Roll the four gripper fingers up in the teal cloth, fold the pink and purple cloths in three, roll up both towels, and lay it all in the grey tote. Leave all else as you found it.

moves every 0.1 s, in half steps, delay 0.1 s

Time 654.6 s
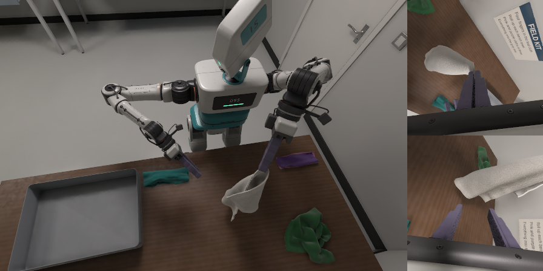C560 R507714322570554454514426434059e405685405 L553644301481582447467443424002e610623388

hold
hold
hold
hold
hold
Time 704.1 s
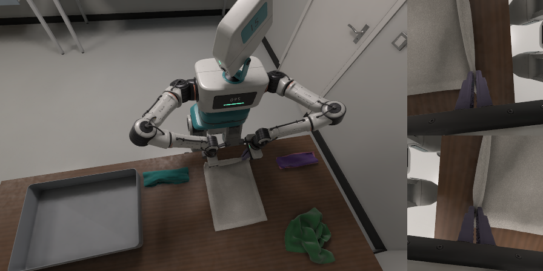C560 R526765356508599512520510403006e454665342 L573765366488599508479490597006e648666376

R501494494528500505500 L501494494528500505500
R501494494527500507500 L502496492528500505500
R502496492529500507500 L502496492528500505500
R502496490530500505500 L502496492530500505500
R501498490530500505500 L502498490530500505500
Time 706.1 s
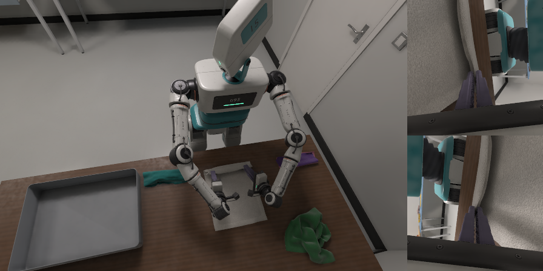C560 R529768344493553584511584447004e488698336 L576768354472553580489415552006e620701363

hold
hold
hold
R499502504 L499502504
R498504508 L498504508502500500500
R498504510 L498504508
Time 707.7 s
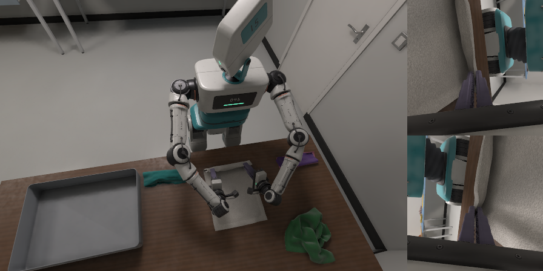C560 R528766347493551586510586450004e485698336 L575766357472551582489414550006e623699363

R500496500 L500496498
R501504496 L501502494
R502508492 L502508492
R502510490 L502512492
R501510490 L502510492
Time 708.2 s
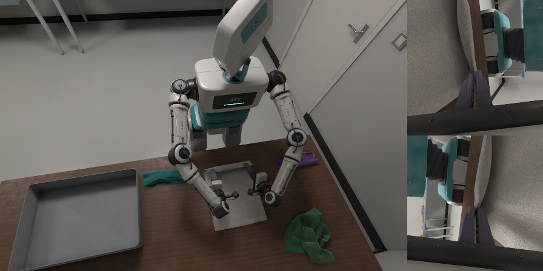C560 R528767345493550586510586451004e487699337 L575767356472550582490413549006e620701363

R502510492 L501510490498500500500
R502510492498500500500 L501510490
R501510490 L502510490498500500500
hold
hold
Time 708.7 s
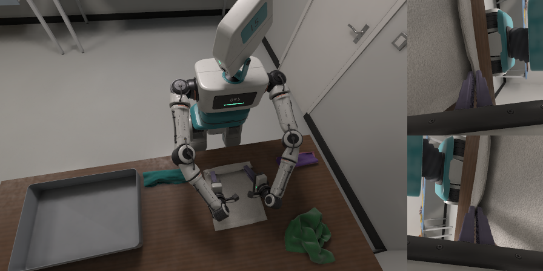C560 R529769343493551586510586450004e490701337 L576769353472551581489414550006e617703363

hold
R500500500
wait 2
R500494502500500500510 L500496502500500500504
R499490504500500500515 L499490504500500500514
R499490504 L499490504
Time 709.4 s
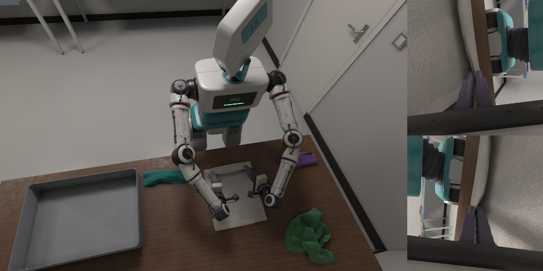C560 R529768343493551585510586449013e489700337 L576768354472551581489414550010e618702363

R499494504 L500494502
hold
hold
R502494490e515490500 L502494490498500500500
R505488481498500500500e521490499 L503488480
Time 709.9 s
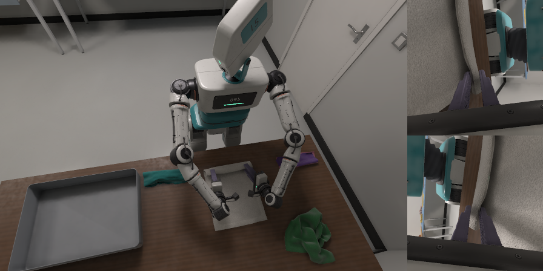C560 R529767343493551586510586450019e490699337 L576767353472551581489414551020e618701363

R506482475494498499503 L504484474496500499503
R504482476494498499506 L503482478494500499506
R502482484490500498500 L503482486490500498500
R501484496486502497510 L503484495486500497509
R500484500483502496500 L500482498480498497500
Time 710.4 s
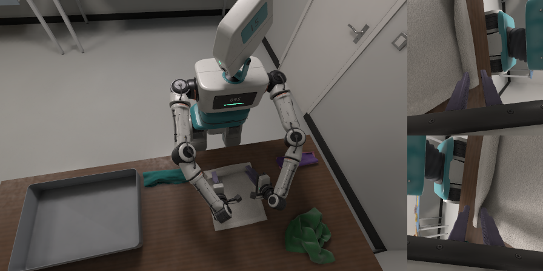C560 R530762338494558581512581443029e488693336 L577762348473558577487419557029e620696362

R500484500479502495503 L500484500476498498504e561444511
R500484498473504493500 L500486500474498498500
R500486498471504491504e438444501 L500486500472496497503
R500488500469502490500 L500486500468496496500
R500492500469502490503 L500490500468498496504
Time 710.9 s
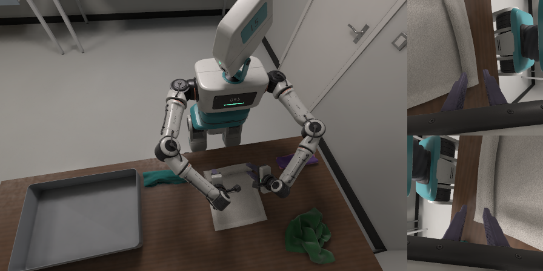C560 R530758338500577564516563424036e472679335 L577758348474577558483437576036e636681367

R500494500471502491500 L500494500470500497500
R500496500473502491503 L500498500472500497503
R500500502473500491500 L500500502474500498500
R499502504475500492503e466472514 L499502504474500498500
R499502504475500492500 L499502504474500498500
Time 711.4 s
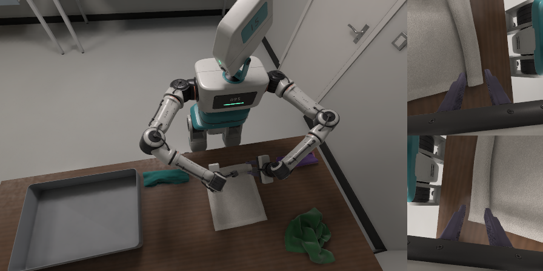C560 R530758339508591541519539410045e459671339 L577758349477591534482461590043e646673373

R499504506475500492500 L500504506474500498505
R499504506475500492500 L500504506474500498500e519472521
R498504508475500494505 L498504508474500498503
R498504510475500494500 L498502510474500498500
R498504510473500491503 L499504510474500498500
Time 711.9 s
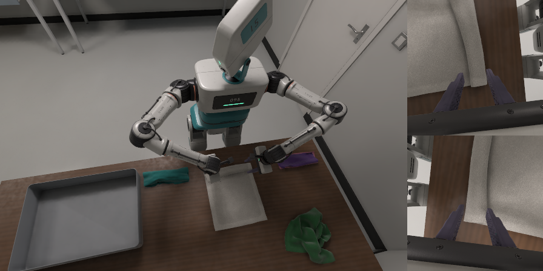C560 R529759341515597518521514403050e451666343 L576759351479597510481486597051e651666379

R497504512473500491500 L498504510474498498500
R497504512475500494500e484480513 L497506512472498495505
R497506512475502494500 L499506514472500495500
R497508512475502492500 L497506514474500498500
R498504508485500494500 L498504508
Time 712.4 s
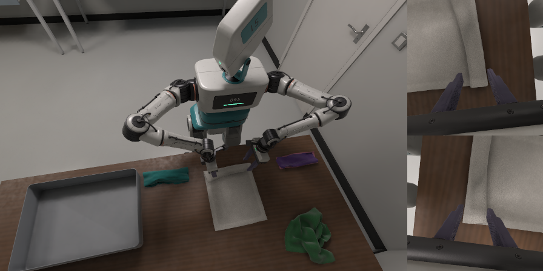C560 R529760344523597493520488403053e445663347 L576760354482597484480512597056e653662382

R500500502494500499503 L500502502496500499500
hold
hold
hold
hold
